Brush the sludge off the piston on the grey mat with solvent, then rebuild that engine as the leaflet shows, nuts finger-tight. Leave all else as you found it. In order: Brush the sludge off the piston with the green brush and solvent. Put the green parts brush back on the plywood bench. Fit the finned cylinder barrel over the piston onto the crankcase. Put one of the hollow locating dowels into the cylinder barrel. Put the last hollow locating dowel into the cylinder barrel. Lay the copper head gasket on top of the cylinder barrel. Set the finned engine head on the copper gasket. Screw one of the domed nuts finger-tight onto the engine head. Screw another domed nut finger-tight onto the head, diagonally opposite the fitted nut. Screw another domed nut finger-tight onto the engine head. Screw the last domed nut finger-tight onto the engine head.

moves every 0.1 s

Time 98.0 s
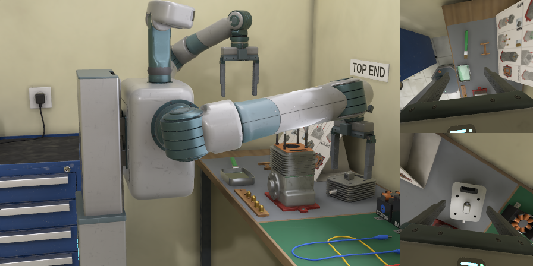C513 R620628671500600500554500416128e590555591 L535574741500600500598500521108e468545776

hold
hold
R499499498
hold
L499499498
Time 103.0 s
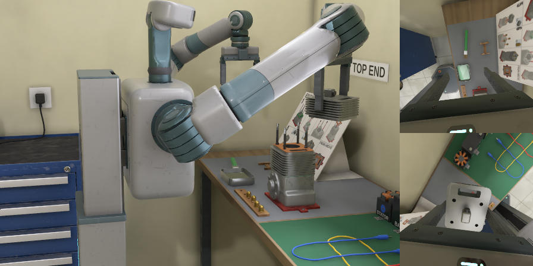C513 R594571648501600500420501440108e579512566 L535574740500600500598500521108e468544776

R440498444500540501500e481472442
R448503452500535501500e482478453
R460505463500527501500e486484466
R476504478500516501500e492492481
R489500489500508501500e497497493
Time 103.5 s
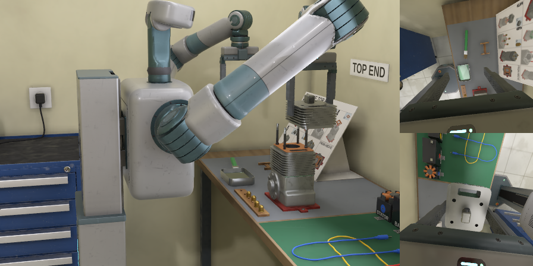C513 R577573632500600500403500477108e572503546 L535574740500600500598500521108e468544776

hold
hold
hold
hold
hold
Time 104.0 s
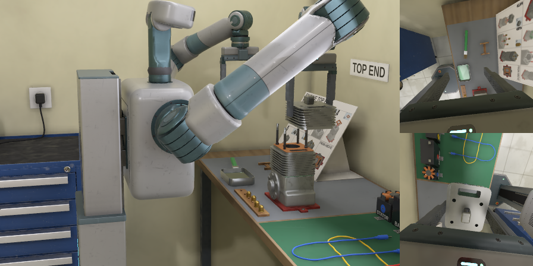C513 R577573631500600500402500478108e572503546 L535574740500600500598500521108e468544776

R495497515
R491499533e501498536
R487501550e500498553
R486502557e498499559
R486502553e497501555
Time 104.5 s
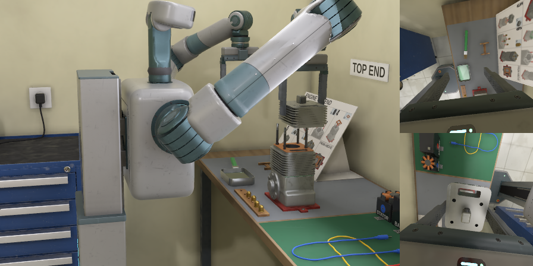C513 R573575647500600499402500478108e572502559 L535575741500600500598500521108e468545776

R488501545e497502548
R491499534501499500500e497502537
R493498524e497502529
R495499514
R497500506
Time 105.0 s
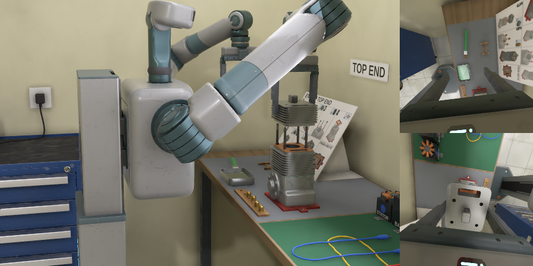C513 R570577660500600500403500478108e570503574 L535574740500600500598500521108e468544776

R498500501
hold
R499496498
hold
hold
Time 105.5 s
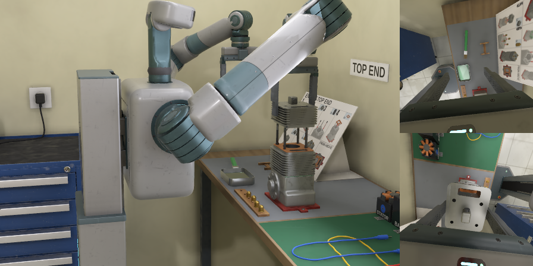C513 R570578660500600500403500478108e571503575 L535574740500600500598500521108e468544776

R499498499
R499501499
R499504499
R499504498
R498502498
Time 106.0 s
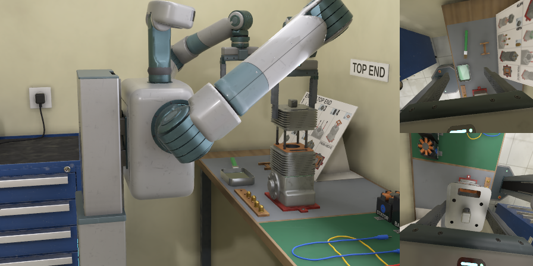C513 R570581661500600500403500478108e571504575 L535574740500600500598500521108e468544776

hold
hold
hold
R499505499
R499516499
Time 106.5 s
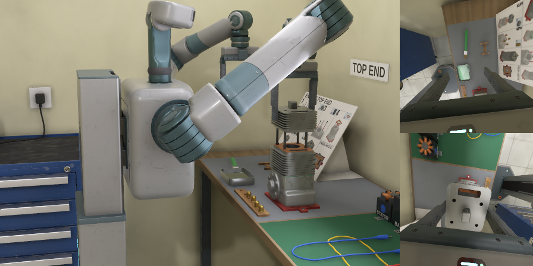C513 R570583660500600500403500478108e572505575 L535574740500600500598500521108e468544776

R499524498
R499525498
R499520498
R499513498
R498506498e501503505
